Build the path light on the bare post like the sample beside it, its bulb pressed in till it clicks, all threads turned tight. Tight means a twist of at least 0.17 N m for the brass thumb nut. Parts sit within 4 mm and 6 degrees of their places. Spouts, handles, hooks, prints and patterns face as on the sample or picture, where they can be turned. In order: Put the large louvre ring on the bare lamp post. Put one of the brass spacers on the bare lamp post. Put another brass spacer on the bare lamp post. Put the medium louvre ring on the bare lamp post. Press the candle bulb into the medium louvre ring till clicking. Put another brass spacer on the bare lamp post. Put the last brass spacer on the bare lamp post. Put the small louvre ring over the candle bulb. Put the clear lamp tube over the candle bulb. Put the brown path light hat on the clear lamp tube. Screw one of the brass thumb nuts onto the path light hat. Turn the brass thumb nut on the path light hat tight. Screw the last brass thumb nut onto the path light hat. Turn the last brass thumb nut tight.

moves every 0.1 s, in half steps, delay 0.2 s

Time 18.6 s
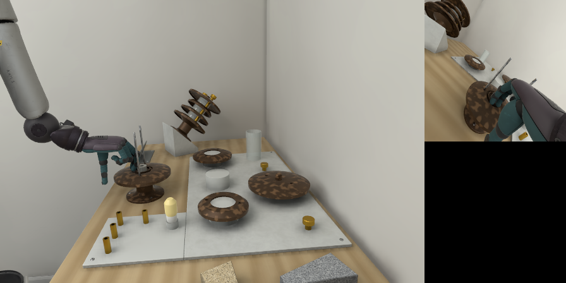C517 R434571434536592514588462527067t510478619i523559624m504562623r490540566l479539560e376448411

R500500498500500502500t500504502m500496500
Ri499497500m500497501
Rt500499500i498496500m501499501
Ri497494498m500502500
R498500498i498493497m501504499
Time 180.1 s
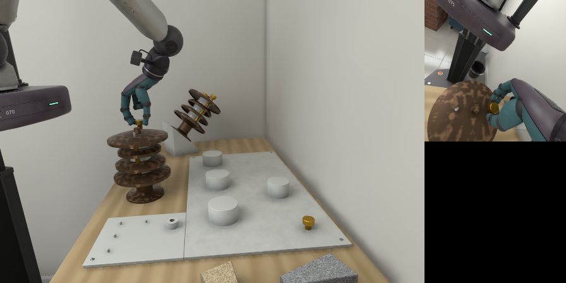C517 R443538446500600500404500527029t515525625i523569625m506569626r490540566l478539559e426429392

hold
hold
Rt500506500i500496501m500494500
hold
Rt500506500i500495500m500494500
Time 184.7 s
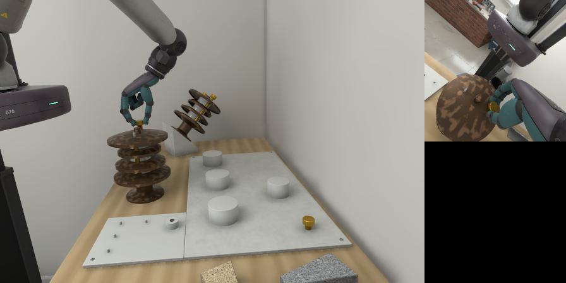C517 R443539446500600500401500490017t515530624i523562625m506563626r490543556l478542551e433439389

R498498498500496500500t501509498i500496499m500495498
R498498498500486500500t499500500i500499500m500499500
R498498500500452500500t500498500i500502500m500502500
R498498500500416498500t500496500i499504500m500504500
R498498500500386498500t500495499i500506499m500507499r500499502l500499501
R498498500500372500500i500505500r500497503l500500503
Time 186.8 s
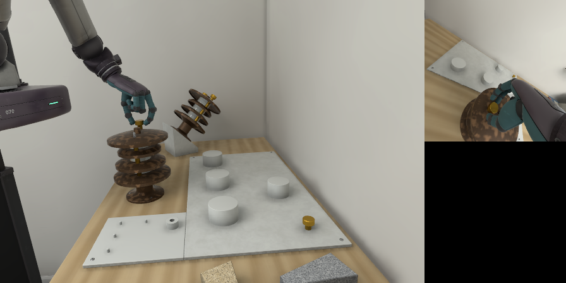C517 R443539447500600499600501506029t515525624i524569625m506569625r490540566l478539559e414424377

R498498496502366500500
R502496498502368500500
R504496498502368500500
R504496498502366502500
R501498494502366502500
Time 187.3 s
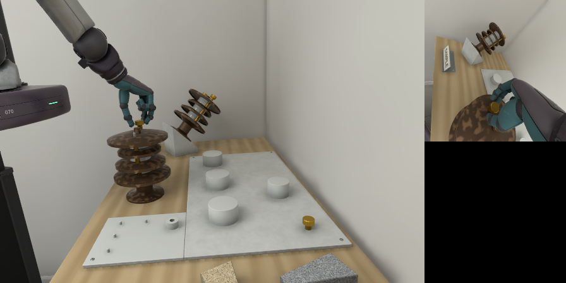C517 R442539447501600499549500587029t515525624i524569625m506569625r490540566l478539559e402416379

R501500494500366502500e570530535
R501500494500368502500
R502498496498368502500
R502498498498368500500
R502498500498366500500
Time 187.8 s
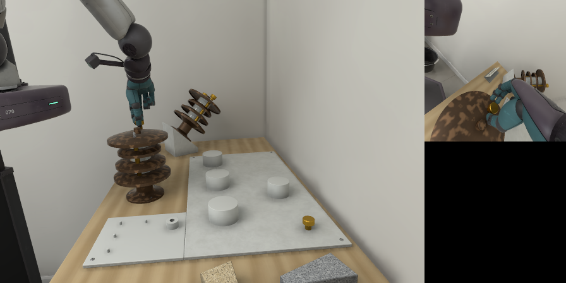C517 R442539446500600501453499588029t515525624i524569625m506569625r490540566l478539559e416421387

R502498502498374500500
R502498502498412502500
R502498502498454500500
hold
R498500498500498500500
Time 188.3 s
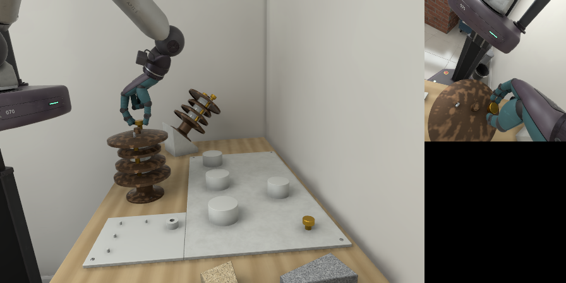C517 R442538446500600500402500522029t515525624i524569625m506569625r490540566l478539559e427428395

hold
R498500500t500505500i500495500m500495500
hold
Rt500505500i500494500m500495500
Rt500504500i500494500m500495500
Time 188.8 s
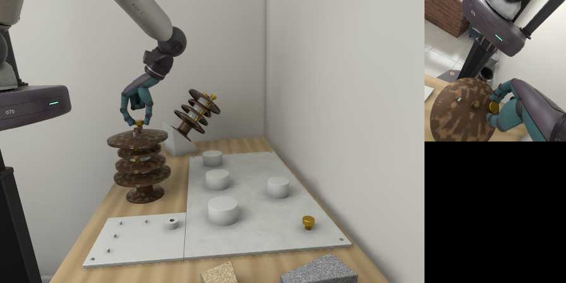C517 R443539446500600500402500519024t515527624i524566626m506567625r490540566l478539559e427429396

Rt500499500i500497500m500495500
Rt500504499i499498499m500498499
Rt501512497i498496498m500496498r500500498l501500498
Rt501518494i498493497m499494496r500500497
R498498498500508500500t501518494i499492497m499493496l501500497
R496498498500544500500i499490498m500492497r500500497e482486484
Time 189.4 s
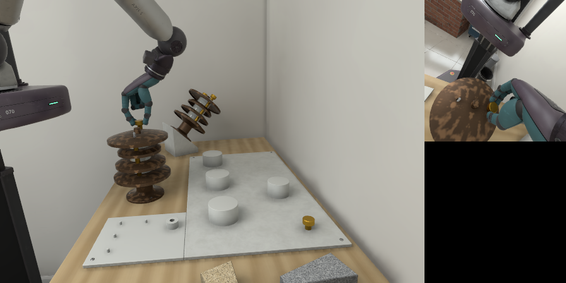C517 R443539446500600500402500519018t516530624i524563625m506563625r490540565l479539558e427429396

R496498498500588500500t501516495i499490497r500500497l501500498
R496498498500620498500l500500498
R496498498502632498500i498492497r500500497l500500498
R496498500502634498500
R496498500502634500500t503517495m499492497r500501497l500501498e424456466
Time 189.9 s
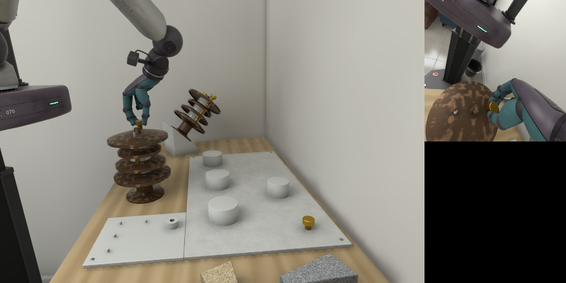C517 R443539446500600499423500564017t515530624i525561625m507563625r490540561l479539555e419423389

R498498500502634500500
R498498500502632500500
R498498500500634500500r500501498l500501498
R498498500500632500500
R498498500498632500500
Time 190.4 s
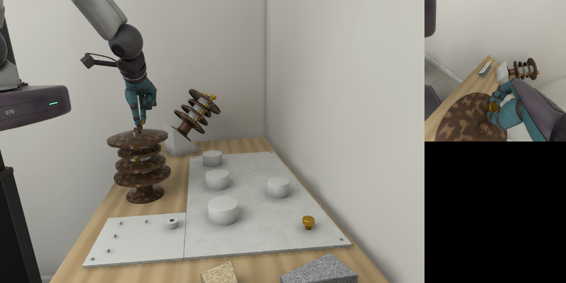C517 R443539446500600501512499599017t515529624i524561625m506562625r490541558l479540552e404416381

R496498500500628498500r499502499l500501500e515548438
R498498500500630498500
R498498502500630498500e581540526
R498498502500632498500
R500498502500634498500
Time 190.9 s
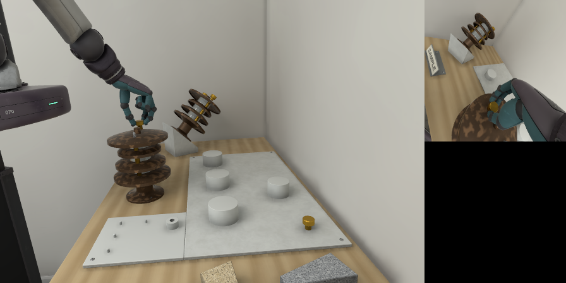C517 R442539446499600500589501545017t515530624i524562625m506563625r490543556l478542551e408423373

R500498502498634498500e599528614
R500498502498634498500
R500498500498634500500
R500498500498634500500e559538580
R500498500498634500500
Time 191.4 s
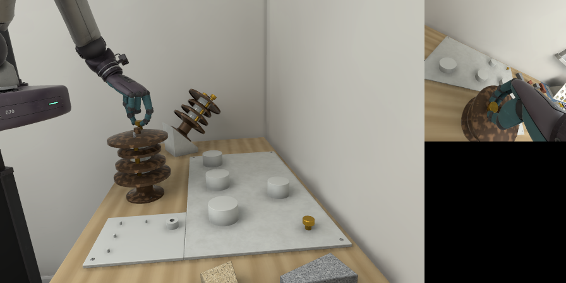C517 R443539446500600501586500450017t516530624i524562625m506562625r490543556l478542551e427429394

R498498500498634500500
R498498500500634500500
R498498500500634500500e527536507
R500498500500634500500
R500498498500634500500
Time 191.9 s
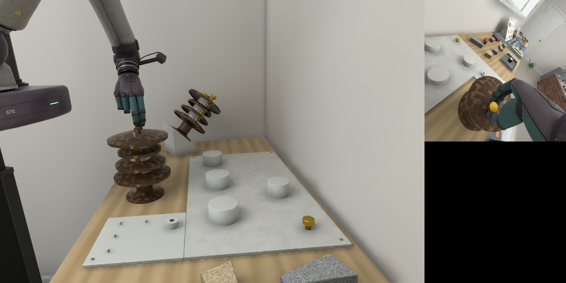C517 R443539446500600500505500400017t516530624i524562625m506562625r490543556l478542551e435436403

R498498498500634500500e509530455
R498498498500634500500
R498498498502634500500
R498498498502628500500
R498498498502594500500
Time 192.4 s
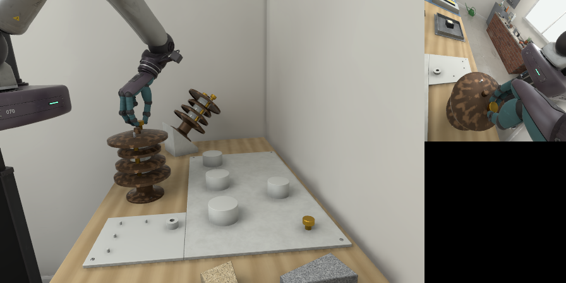C517 R443539446500600499418499442017t515530624i524562625m506562625r490543556l478542551e436442394

hold
hold
R498498498500502498500
hold
hold
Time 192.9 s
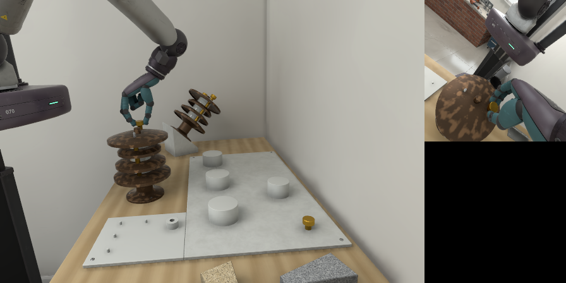C517 R443539446499600500401499490017t515530624i524562625m506562625r490543556l478542551e434441388

R498498498500496500500t501514496i499493498m500494497
R498498498500488500500t500505499i500497499m500497499
R498498500500454500500t500499500i500501500m500501500
R498498500502416500500t500497500i500503500m500503500
R498498500500384500500t500495500i500505500m500505500
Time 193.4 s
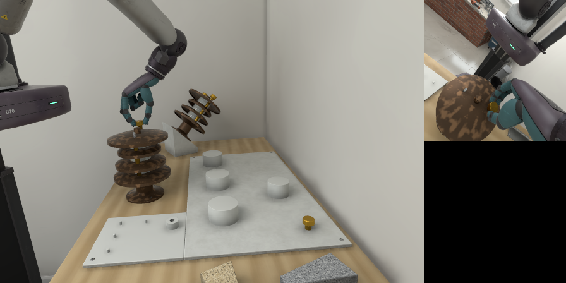C517 R443539446499600500401499486018t515530624i524562625m506563625r490543556l478542551e434441389

R498498500500370500500e516502555
R498498500500366498500t500498500i500503500m500503500r500499502l500499501
R496498500500366500500i499502500r500498504l501498503
R496498498498366498500r500499503l501498506
R496498500498366498500r500499506l500499504
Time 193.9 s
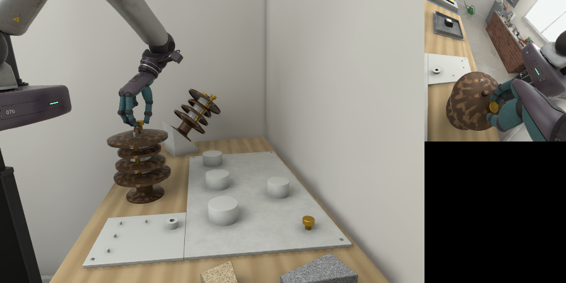C517 R443539446500600500447500415028t515525624i524568625m506568625r490542557l478542552e437441400

R498498500500366498500l500500502e482472498
R498498500500366500500r500500504l500500502
R498498498500366500500r500500502
R496498498500366500500r500500502e458466444
R496498500500366500500l501500501
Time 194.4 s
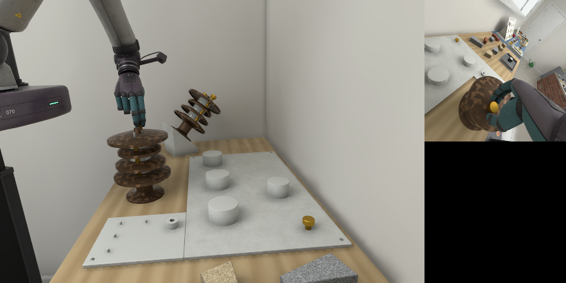C517 R443539446500600500542500409028t515525624i523569625m506569625r490541564l478540557e433434399

R496498500500366498500l501500501e437472404
R496498498500366498500r500500501
R496498496500366500500l500499501
R496498496500366500500e393478385
R496498496502366500500
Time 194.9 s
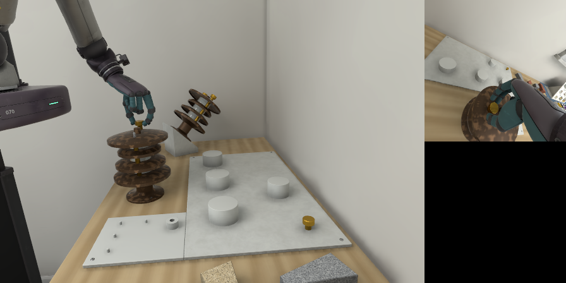C517 R443539447500600500599500487028t515525624i523569625m506569625r490541566l479540559e419428380

R498498496502368500500
R498498496502372500500
R502498498502376500500
R502496500504376500500
R504496498504372502500e533476581
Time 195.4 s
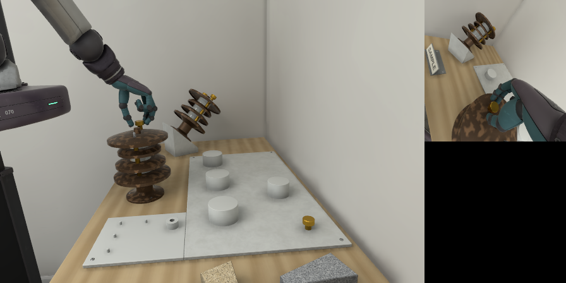C517 R442539446500600499566501575028t515525624i523569625m506569625r490541566l478539559e402418375

R502496496502368502500
R501498494500368502500
R502498496498368502500
R502500496498366500500
R502500498498366500500e575542546
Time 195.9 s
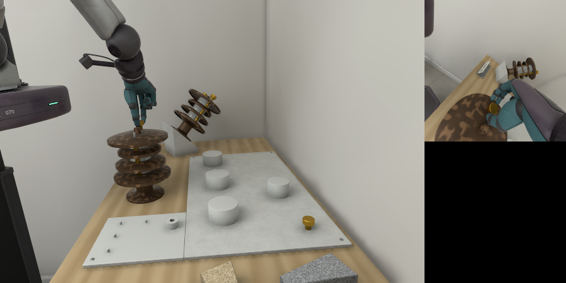C517 R442539446500600501475499597028t515525624i523569625m506569625r490541566l478539559e412418388

R502500498498366500500
R502498500498368500500
R502498502498398500500
R500498502500442500500
hold
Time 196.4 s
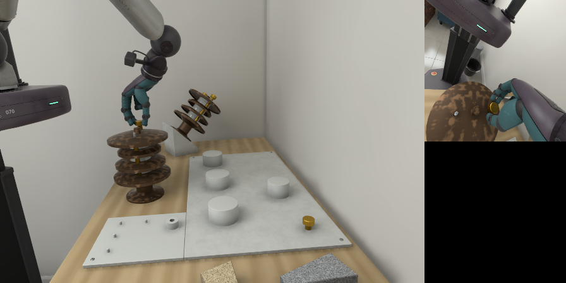C517 R442539446500600500405500532028t515525624i523569625m506569625r490541566l478539559e425426398

hold
hold
Rt500503500i500498500m500498500
Rt500505500i500495500m500495500
Rt500505500
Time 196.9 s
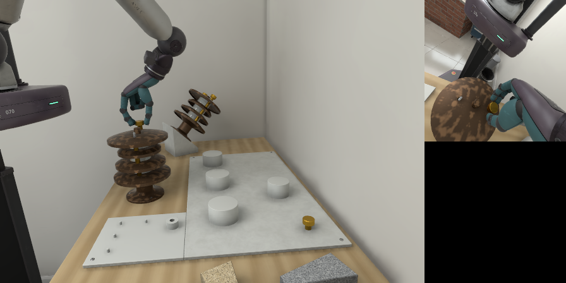C517 R443539446500600500401500516028t515525624i523569625m506569625r490541566l478539559e427427399

R498498498500500500500t500505500i500495500m500495500
Rt500499500i500495500m500495500
Rt500501500i500499500m500499500
Rt501508498i500497499m500497498r500500499l501500499
Rt501516496i499495498m500495497r500500497l501501497
R498500498500502500500t501519494i499492497m500492496
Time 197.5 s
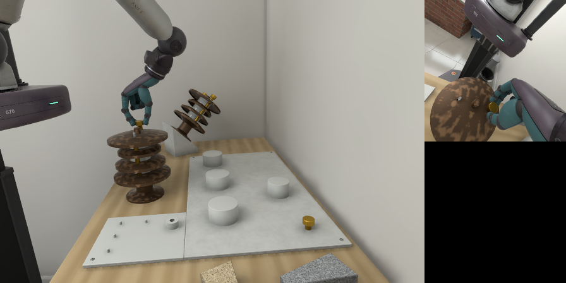C517 R443539446500600500401500516020t515528625i524563626m506563626r490541566l478539559e427427399

R498500498500532500500t501517495r500500497l501500497
R496498498500574500500t501517495i499491498m500491497r500500497l501500498
R496498498500612500500i498492498l500500498e453470455
R496498498500630500500r500500497l500500498
R496498500502634500500t502518494l500500498
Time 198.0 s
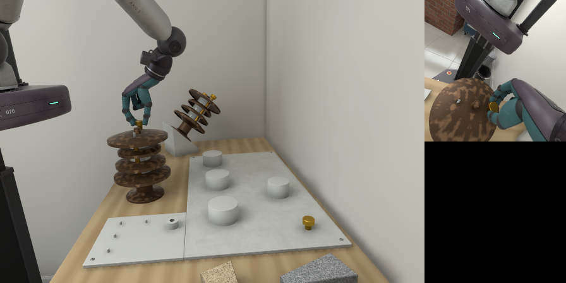C517 R443539446500600500408500540017t515530624i524562625m506563625r490540562l479540555e423424395

R496498500502636500500r500501497l500501498
R496498500502634500500
R498498500500634500500
R498498502500632498500t503518495r500501498l500501498
R498500502500628498500
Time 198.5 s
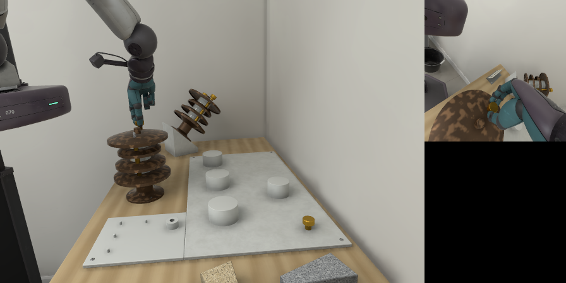C517 R442539446499600500484500599017t515530624i524562625m506562625r490541558l478541553e408416386

R496502500500624500500
R496500498500622500500e500554409
R498498498500622500500
R498498502500626498500
R498500502500630498500
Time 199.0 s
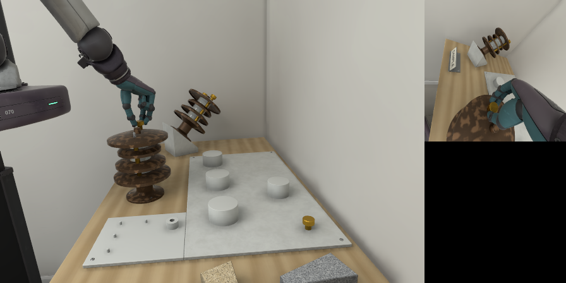C517 R442539446499600500571501571017t515531624i524563625m506563625r490542556l478541551e403421371

R498500502500634498500e609534583
R500498502500634498500
R500498502498634498500e599534616
R500498502498634498500
R500500502498634498500
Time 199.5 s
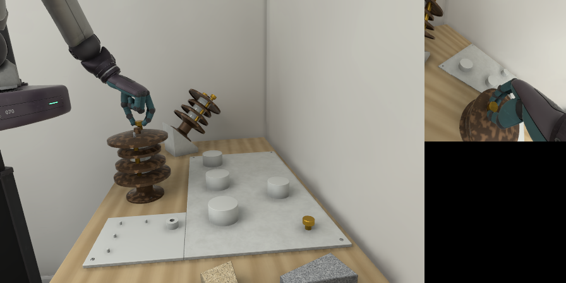C517 R443539446499600501598501481017t516530625i524563625m506563625r490542556l478541551e423428385

R500498502498634500500e557540578
R500498500498636500500
R500500500500636500500
R500500500500636500500
R500500500500634500500e522536502
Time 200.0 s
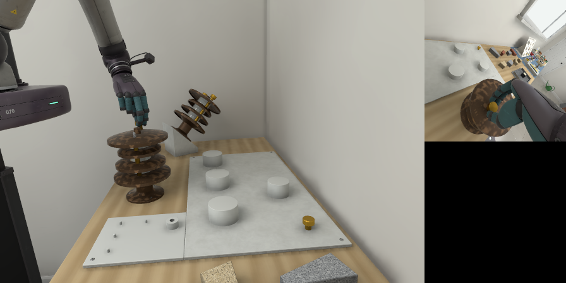C517 R443539446500600500537500407017t516530625i524562625m506562625r490542556l478541551e434436401

R500500500500634500500
R500500498500634500500
R498500498502636500500e505528451
R498500498502636500500
R498500498502636500500t500518494m499493497r500501499e488518425
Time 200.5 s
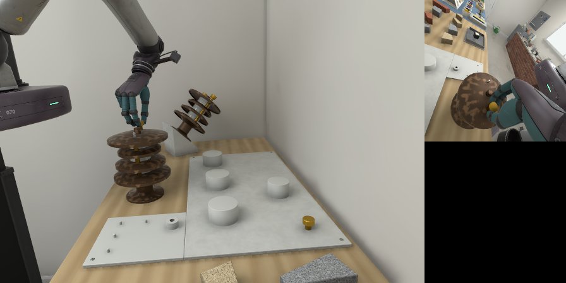C517 R443539446500600499442499419017t516530625i524562625m506562625r490542556l478541551e437442398

R500500498500618500500
R500500500500578500500
hold
Rt504519494i499494498
R498500500502502498500
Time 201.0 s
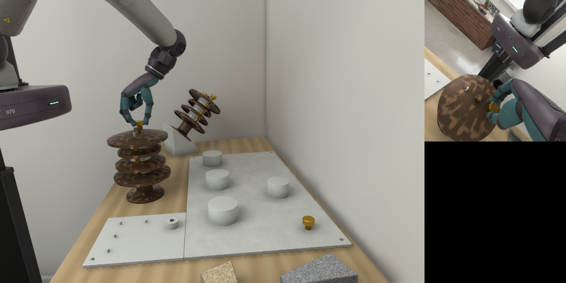C517 R443539446499600499401499488017t514529625i523561625m506562625r490543556l478541551e435443386

hold
hold
hold
R500500500502496500500t502511497i500496499m500496498
R498500500502486500500t500502500i500499500m500499500
R500500500502454500500t500498500i500502500m500502500
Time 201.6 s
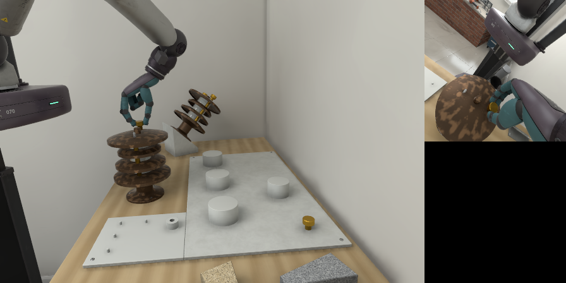C517 R443539446499600499400499490017t515529625i523561625m506562625r490543556l478541551e434443386

R500500500502418498500t500497500i499504500m500504500
R500500502502390498500t500496499i500507500m500507500r500499501l500499501
R500500504500376498500r500499502
R500500504500372498500m501503500r500499505l500499504
R500500502500372500500t500501500r500499504l501499504e507492544
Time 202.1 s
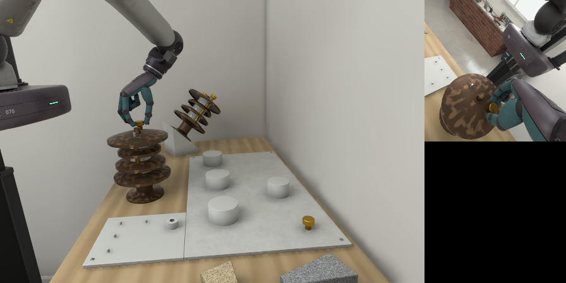C517 R442539446500600500416500446027t515525625i523567625m506567625r490542556l478541551e437444394

R500498500500372500500t500501500r500499507l501499506
R500498500500372500500
R498498500500372498500r500499504l500500504
R496500500500374498500e481474490
R496498500500374498500r500500501
